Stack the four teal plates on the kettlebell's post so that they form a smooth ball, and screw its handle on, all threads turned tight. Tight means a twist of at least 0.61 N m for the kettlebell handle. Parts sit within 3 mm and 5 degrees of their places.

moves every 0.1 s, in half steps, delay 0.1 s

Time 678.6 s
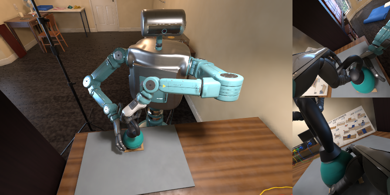C542 R482671354587541472470500405096t515464606i521630607m504630608e404645448 L483633352500600500586500552009t520470607i519438609m507455563e575576349

Lt497531517i496466516m500502508
Lt496538511i497461508m500501509
Lt499528503i501475500
R500498500 Lt499514498i502487497
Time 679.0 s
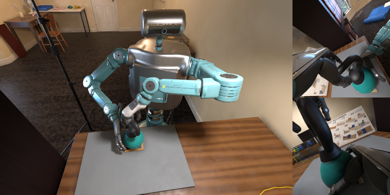C542 R482671354587541472470500405096t515464606i521630607m504630608e404645448 L483633352500600500586500551049t516496625i514408627m507457571e575576349

Lt500506498i502494498
L500500500t499504499m500500501
hold
Rt500504505i500495505m500495505 L505494496497500508500t500491501i500505500
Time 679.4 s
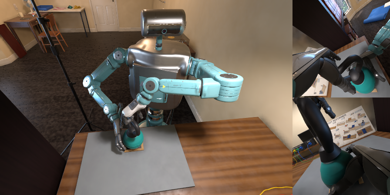C542 R482671354587541472470500405096t515464606i521630607m504630608e403645448 L483633352500600500586500551069t516511623i516399625m507457574e575576349

L511484485487500522500t500484501i499510500
Rt500504504i500494504m500495504 L515480474482500531500t500485501i500509500e555514500
Rt500504503i500493505m500494504 L511484464480500535500t500495500i500505499
R500502500m500494504 L496488456479500534500t500496500i500500499
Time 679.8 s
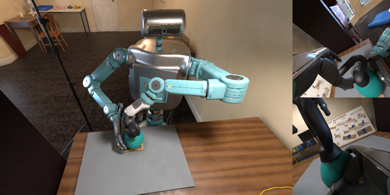C542 R482671354587541472470500405096t515467610i521626611m504626612e403645448 L484631350490599494585512551054t515500624i515407627m507457574e583578349

Rt500503502m500495504 L477490451480500532500i500499500
Rt500503502i500496504m500496504 L456492461485498526500t500490500i500506500m500500499
Rt500503502i500495504m500496504 L440496475492494515500t500479499i501515500m500500497
Rt500503502i500494504m500495504 L431500499497494505500t500469498i501525499e431506493
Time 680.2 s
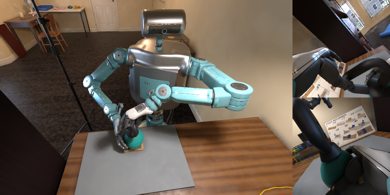C542 R482671354587541472470500405096t515471613i521620615m504620617e404645448 L481628340467592481579538548051t517499624i515409626m507457574e587587348

Rt500503502i500492505m500494504 L434498525498492501500t500499500i500496499m500500501
Rt500503502i500493504m500493503 L452498549499492498500t500510500
Rt500504502i500499500m500493503 L474500565500492500500t501519501i499485500
Rt500504502m500494503 L500504571500494500500t503516500
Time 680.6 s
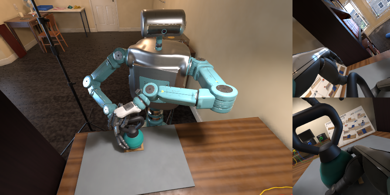C542 R482671354587541472469500405096t515476616i521614620m504613622e403645448 L467628343465590476575543551033t513484624i516417625m507457573e573588347

Rt500504502m500499500 L526504570500492500500t505514499e486496502
Rt500504502m500500499 L548504556500492500500
Rt500503502 L565504534500492500500t504508499
Rt500504503m500499500 L572504504502492499500t501505499
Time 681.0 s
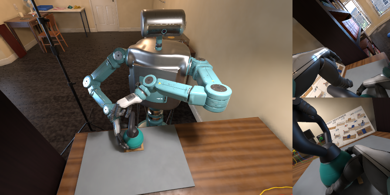C542 R481671354587541472469500405096t515481619i521614619m504613622e404645448 L470628356466590474572543555049t516498624i515412626m507457574e570588347

Rt500504502 L570502477502492499500e567498501
L556500455499492498500t498501500e568496503
Rt501516504i500490504m500493502 L536500438499492498500t497500500e558498503
Rt501530505i499480506m500487502 L511502430502494499500t496498500e532500504
